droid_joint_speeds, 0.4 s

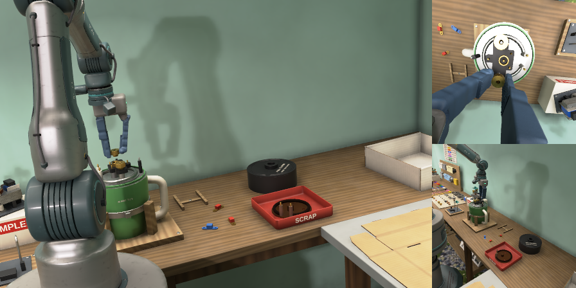R joints -10 12 114 0 55 -7, 473 74 228, -1 -1 -100, -29 96 0, 22. Torso joints 171. Camera -866 -457 681, 93 17 -31, 15 -98 -10

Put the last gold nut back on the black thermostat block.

[0.01, 0.00, 0.00, 0.00, 0.00, -0.01, 1.00, 0.000]
